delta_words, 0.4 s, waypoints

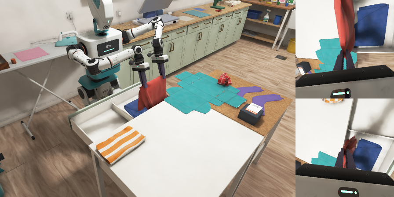R 3 786 1231, 23 94 -24, -70 33 63, 9. L 142 786 1366, 24 94 -23, -66 33 67, 9. Base. Camera 1099, 2 59 81, 100 -3 0

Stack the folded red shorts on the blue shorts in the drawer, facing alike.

R left 1 up 1 tipaway 0 close 5 L left 1 up 1 tipaway 0 close 4 B500500500
